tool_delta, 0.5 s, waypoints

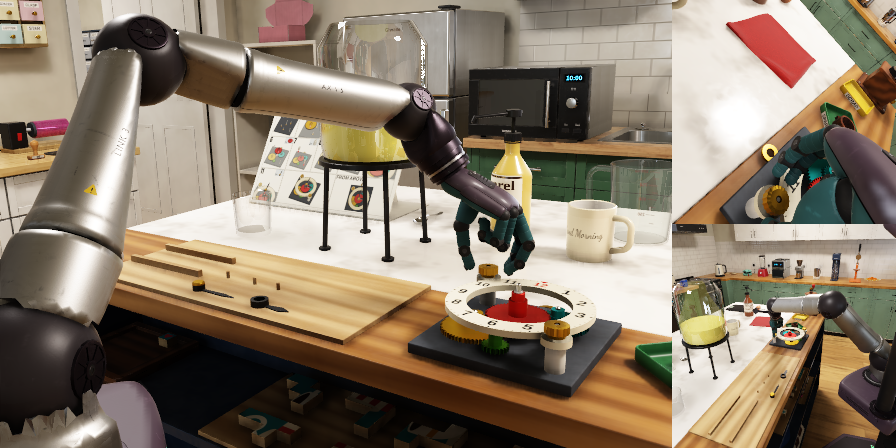R 204 283 863, -1 100 0, 95 1 -31, 38, tips 14 19 124, 24 72 126, 6 73 125, -10 41 58, -22 40 53. Base. Camera 359, -1 25 97, 100 3 0

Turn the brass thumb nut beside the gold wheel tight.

R500499501499499382499t500501500i500501500m500500500r500498506l501498505 B500500500
